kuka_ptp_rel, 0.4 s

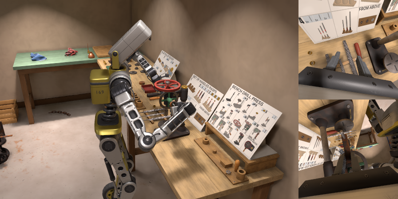R joints 26 45 -18 109 -69 88 120, 364 -133 242, -19 86 -48, -98 -21 0, 17. L joints 101 71 -119 138 -132 56 63, 391 211 173, 51 -17 -84, -31 -95 0, 50. Torso joints 463. Base. Camera 14 -1520 1005, 13 89 -44, 99 -14 1

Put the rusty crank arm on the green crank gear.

R: PTP_REL {A1 0.20, A2 -0.33, A3 -0.42, A4 0.28, A5 -0.33, A6 -0.34, A7 0.40}
R: GRIP(40.2)
